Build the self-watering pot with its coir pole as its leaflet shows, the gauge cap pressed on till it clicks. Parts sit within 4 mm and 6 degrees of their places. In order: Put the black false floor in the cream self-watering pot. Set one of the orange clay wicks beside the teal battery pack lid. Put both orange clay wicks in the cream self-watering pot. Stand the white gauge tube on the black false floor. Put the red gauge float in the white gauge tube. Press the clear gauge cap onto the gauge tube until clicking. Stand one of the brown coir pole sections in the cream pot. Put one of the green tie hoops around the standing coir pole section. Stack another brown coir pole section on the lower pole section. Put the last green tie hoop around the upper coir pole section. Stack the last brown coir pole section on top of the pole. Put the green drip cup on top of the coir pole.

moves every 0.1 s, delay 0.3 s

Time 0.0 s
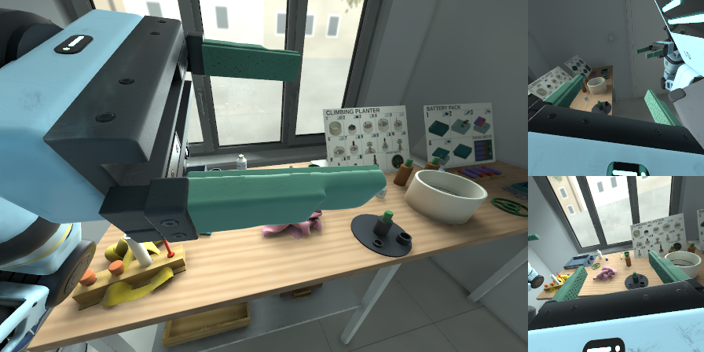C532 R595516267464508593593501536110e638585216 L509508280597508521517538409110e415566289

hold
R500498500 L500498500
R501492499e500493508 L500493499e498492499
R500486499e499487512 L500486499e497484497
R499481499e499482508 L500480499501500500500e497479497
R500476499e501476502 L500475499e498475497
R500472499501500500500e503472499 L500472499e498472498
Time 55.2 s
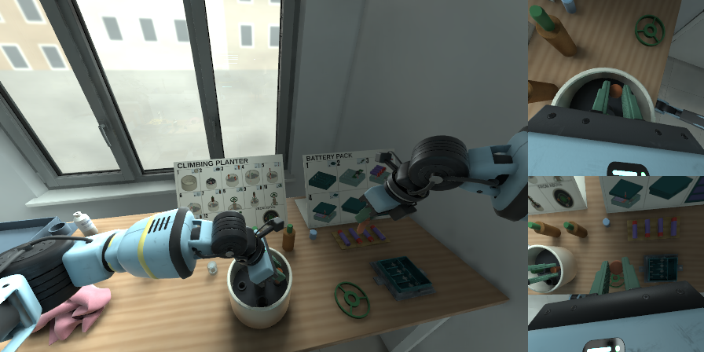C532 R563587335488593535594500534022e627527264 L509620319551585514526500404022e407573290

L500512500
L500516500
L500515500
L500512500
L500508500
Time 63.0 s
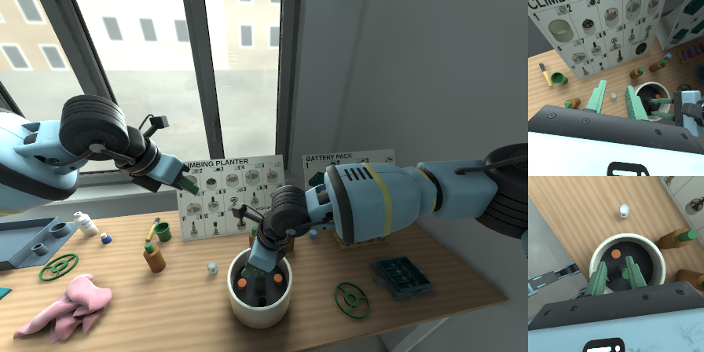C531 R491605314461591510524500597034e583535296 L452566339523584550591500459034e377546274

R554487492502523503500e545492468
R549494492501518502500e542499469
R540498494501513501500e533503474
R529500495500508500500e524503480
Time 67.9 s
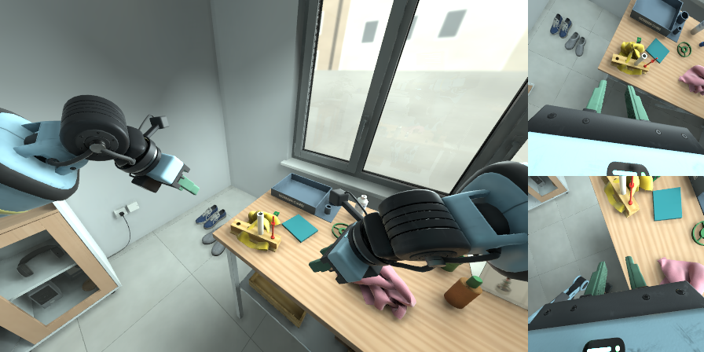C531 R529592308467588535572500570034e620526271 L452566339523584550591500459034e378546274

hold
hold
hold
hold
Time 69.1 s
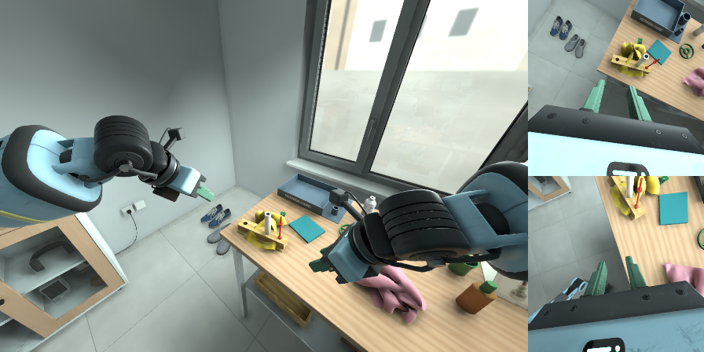C531 R529592308467588535572500570034e620526272 L459572341524582552590500457040e381550278

L539535512507504496500
L537534514507504496500
L532532515506503497500
L527528515504502497500
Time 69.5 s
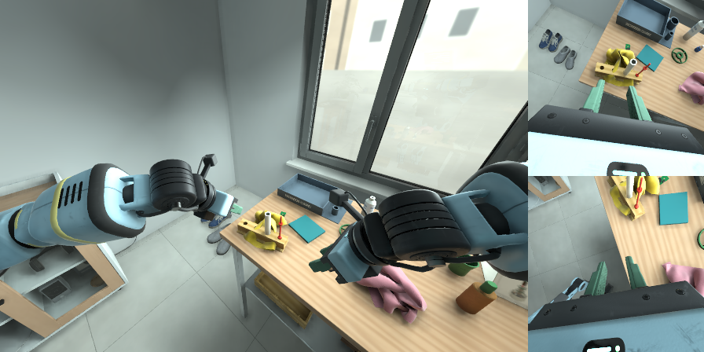C532 R529592308467588535572500570034e620526272 L476587346531575558588500453040e390559285

L517519513503501498500
L508512509
L503506505501500499500
L502503503
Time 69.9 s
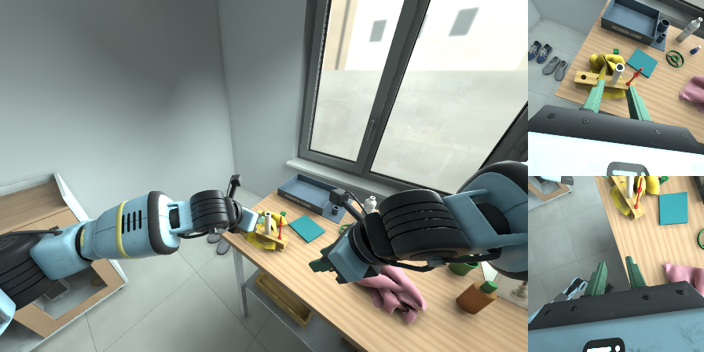C532 R529592308467588535572500570034e620526271 L493603353538567563585500448040e401570289

hold
hold
hold
hold
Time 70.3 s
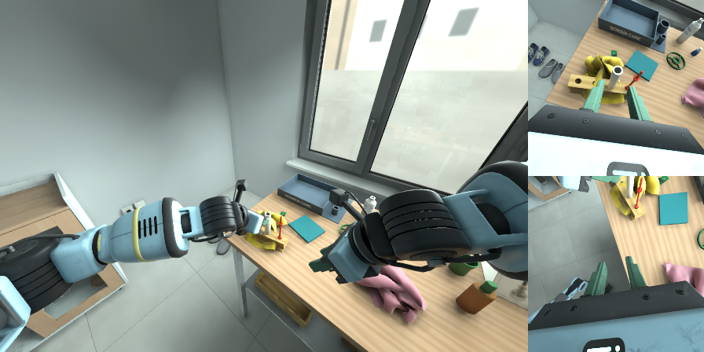C531 R529592308467588535572500570034e620526271 L496607356539566564585500448040e404573289

hold
L502504505
L506509510e509500503
L510515515
L513518520
L512520518
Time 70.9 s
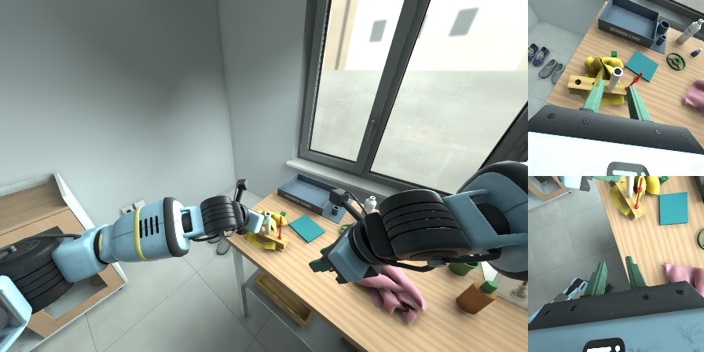C532 R529592308467588535572500570034e620526271 L496606356540566564585500448040e404573289

L509515515501500500500
L506510511
L504507507
L502504503
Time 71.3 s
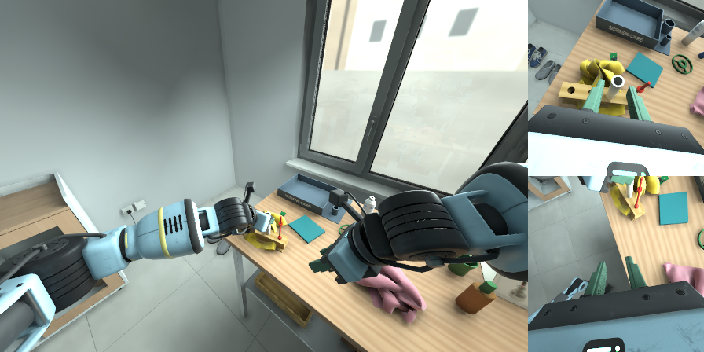C532 R529593308467588535572500570034e620526272 L500614364539566564585500448040e412575292

hold
hold
L500499500500500500460
hold
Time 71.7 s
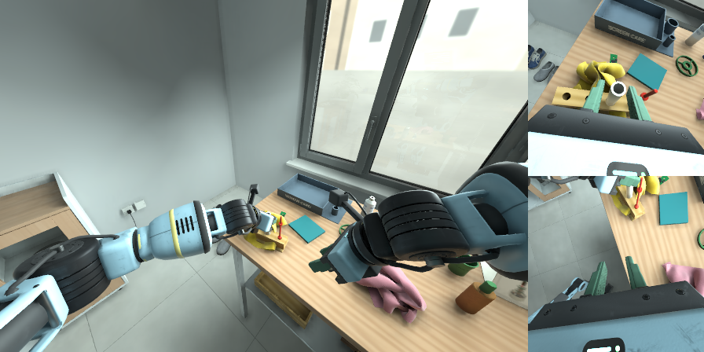C532 R529593308467588535572500570034e620526272 L503618368540565565585500448040e416577292

hold
hold
hold
hold
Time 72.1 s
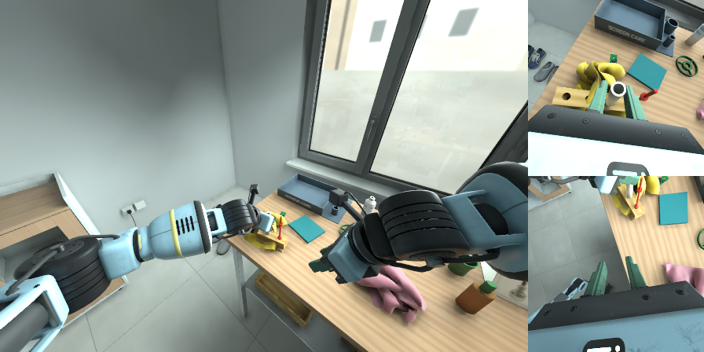C532 R529593308467588535572500570034e620526272 L503618368540565565585500448022e416577292

L499498500501500500500
L498495499502500499500
L498492497503500498500
L498489497504500498500
L498488497504500498500
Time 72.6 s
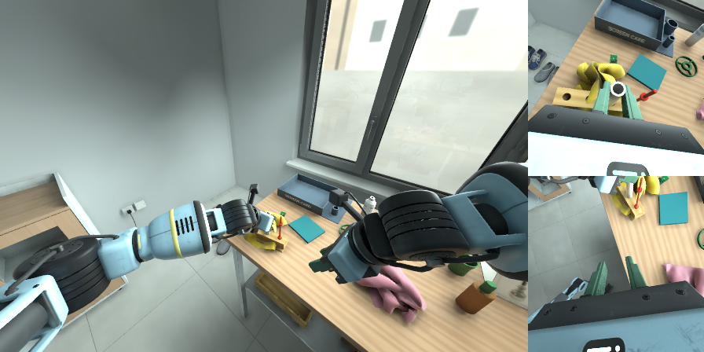C532 R529593308467588535572500570034e620526272 L503617368540565565585501448021e415577292

L497487496505500497500
L497486496505500497500
L497486495504500497500e490498498
L495488492503500498500
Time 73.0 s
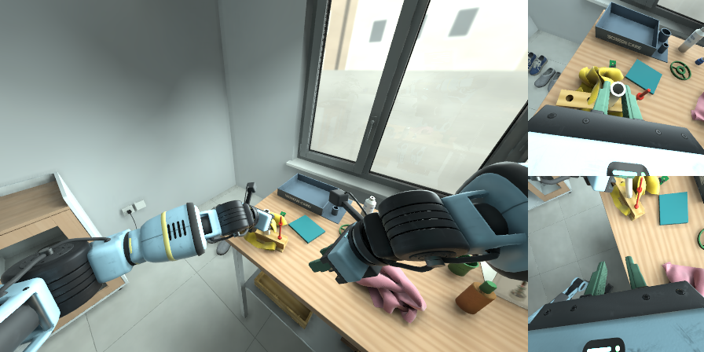C532 R529593308467588535572500570034e620526272 L502613367542559569585501448021e412577291

L492488487
L486482479499499500500
L482476470498499501500
L479470465498497502500e475482493
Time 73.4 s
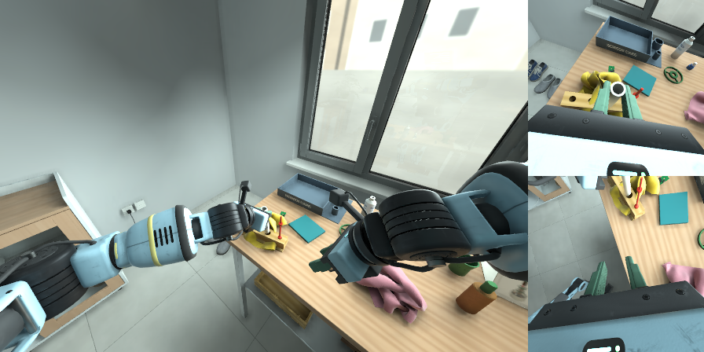C532 R529592308467588535572500570034e620526271 L500606363544554572585501448021e407577289

L477466463497496502500
L477463463496495502500
L478462462495494502500
L479461463495494503500
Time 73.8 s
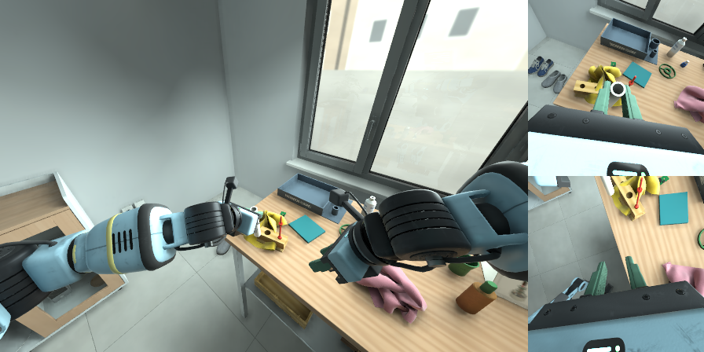C532 R529592308467588535572500570034e620526272 L491595350541556572587501451021e398573286

L480461465495494503500e490470498
L482463467496495502500e492470498
L484467471497496501500e493474497
L488475479497497501500
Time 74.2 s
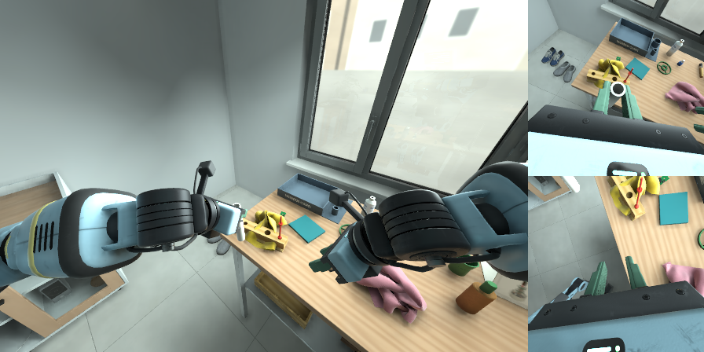C532 R529592308467588535572500570034e620526272 L483580335534561572590500457021e390563284

L493483487
L497492494
L499497498
hold
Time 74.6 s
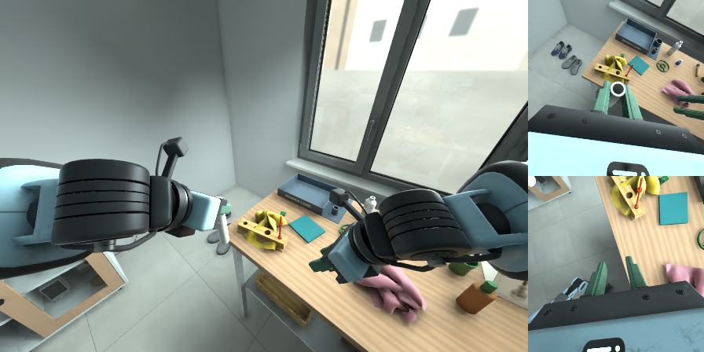C531 R529592308467588535572500570034e620526272 L476565322528565571593500463021e387552282

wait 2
R498500508499502500494
R495501518499504499500
R491502530497508497500
R488503540495513497500e466492525
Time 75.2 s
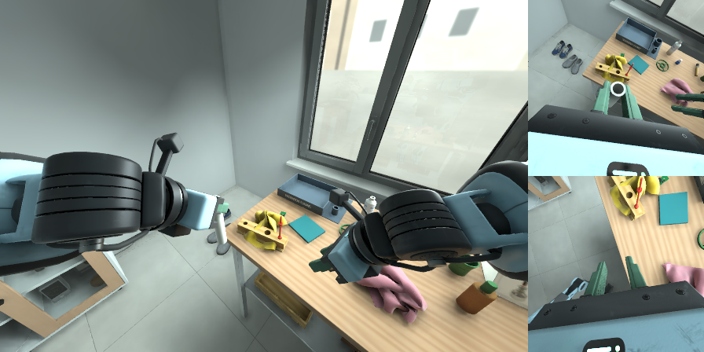C532 R529592308467588535572500570034e620526271 L475563321528565571593500464021e386550282

R486504545494517496500
R485503548493520496500
R485504549492521496500
R485503550492521497500
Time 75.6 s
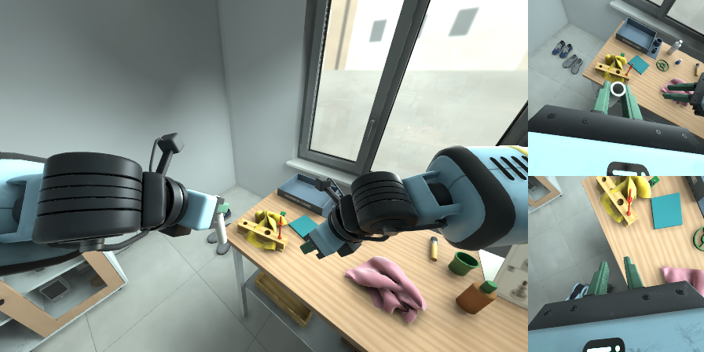C532 R525593321474590534580500560028e610524279 L475564321527565571593500464021e386550282

R486503546493519498500
R487503541495515498500
R490502530497510499500
R494501518499505500500
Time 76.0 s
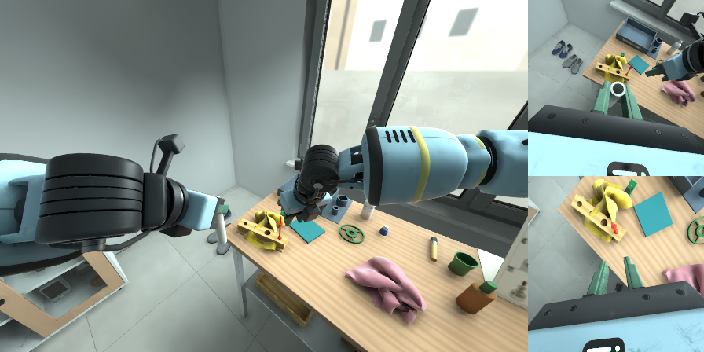C532 R518595342490595529595500533028e590525291 L475564321527565571593500464021e386550282

R498500510500502500500
R499499505
R500500502
hold
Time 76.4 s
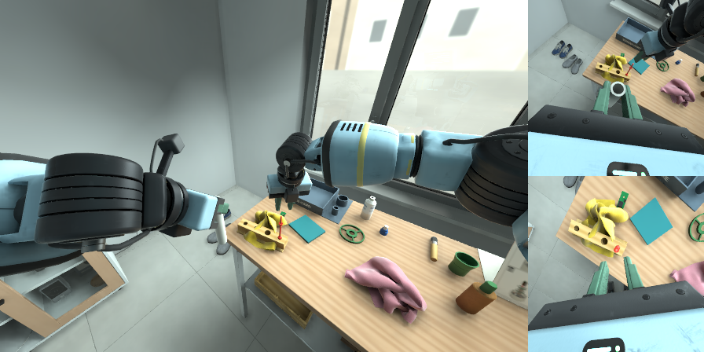C532 R514596355496597524599500517028e576530296 L475564321528565571593500464021e386550282

hold
hold
hold
R500508502e497501501
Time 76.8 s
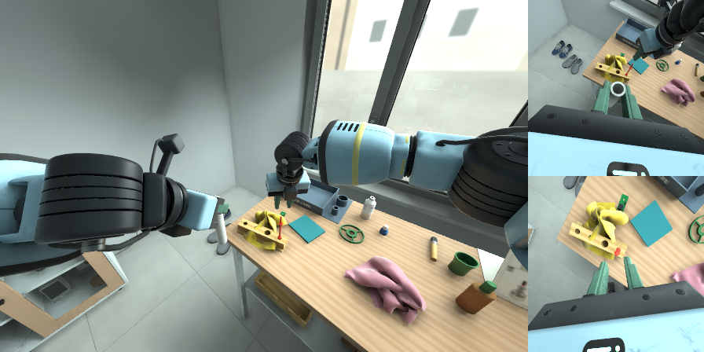C532 R513596357496597524599500516028e575530296 L475564321528565571593500463021e386550282

R499518504
R499527505
R500530506500501500500
R500524506
R499515504
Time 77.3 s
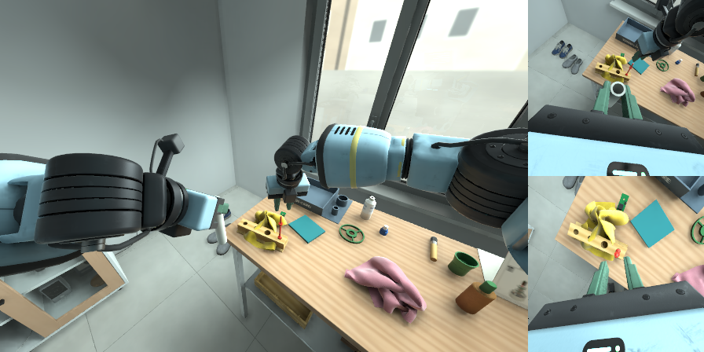C531 R513600358496597524599500516028e574531297 L475564321527565571593500464021e386550282

hold
R500502500
R500500500500500500472
hold
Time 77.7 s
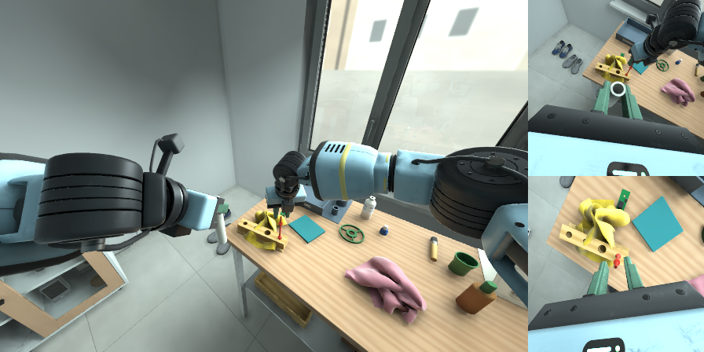C532 R513610360496597524599500516028e572537298 L475564321528565571593500464021e386550282

hold
hold
hold
hold
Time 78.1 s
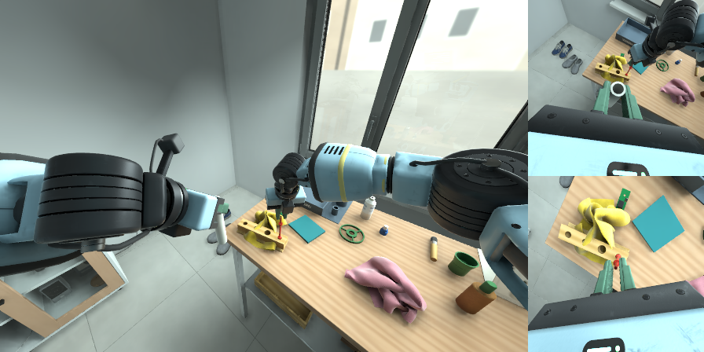C532 R513611360496597524599500516006e572538298 L475564321528565571593500463021e386550282

R500492500
R500484500
R500479500
R500476500
R502466500
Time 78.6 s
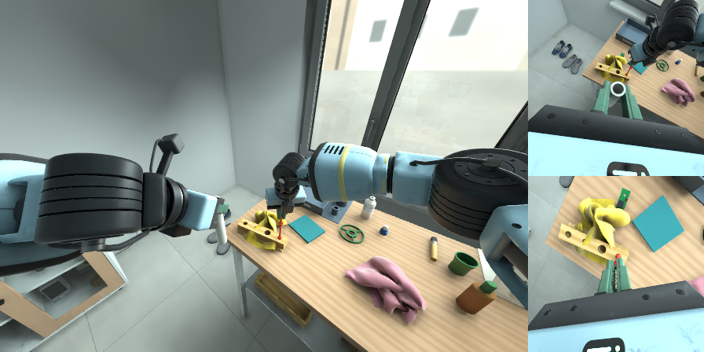C532 R513611360496597524599500516005e572537298 L475564321528565571593500463021e386550282

R505456500500499500500
R510450499499497500500
R515447499499496500500
R518451500500497500500e511476489
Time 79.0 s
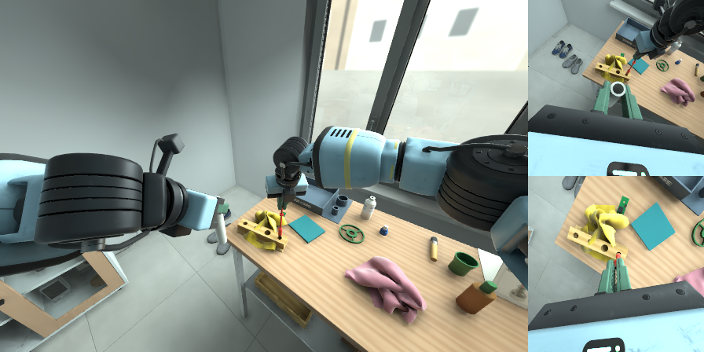C532 R513598360496597524599500515005e573532297 L475564321528565571593500463021e386550282

R518459500500498500500
R515470500500498500500
R510481500
R505490500
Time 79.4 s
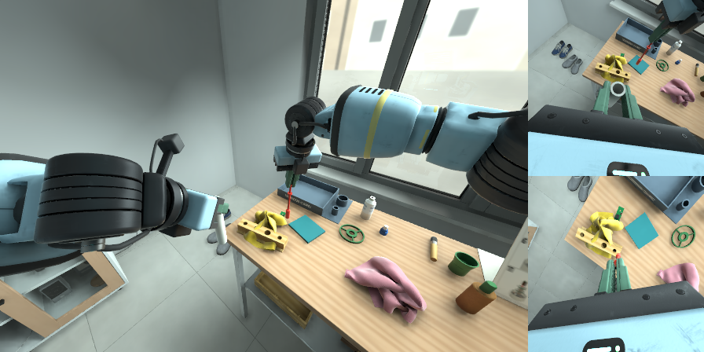C531 R519576360495597524598500520005e577522293 L475564321528565571593500463021e386550282

hold
hold
hold
B500499498
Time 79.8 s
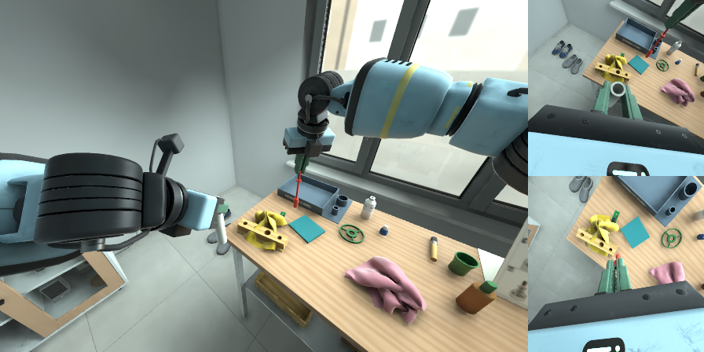C532 R524566360495597523598500522005e579518291 L475564321528565571593500464021e386550282

B501497492
B502494483
B503491475
B504488466
B504485458
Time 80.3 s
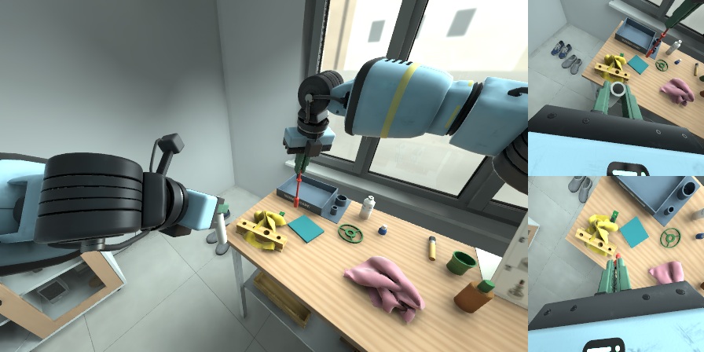C531 R524566360495597523598500522005e580518291 L475564321528565571593500463021e387550282

B505482451
R501500500 B505480445
B506478439
B506476433
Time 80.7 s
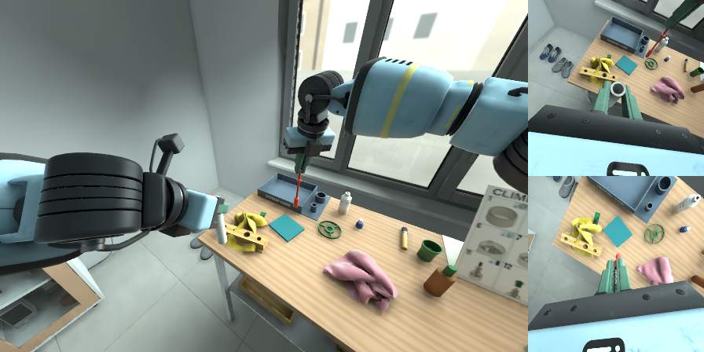C532 R524566360495597523598500522005e582518290 L475564321528565571593500463021e389550284

B506475429
B507473425
B507472422
B507472420
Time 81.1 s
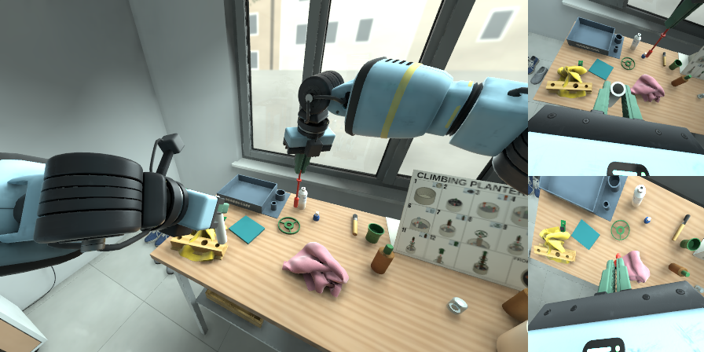C532 R524566360495597524598500522005e583518289 L475564321528565571593500463021e390550285

B507472420
B507471420
B507471420
B507472422
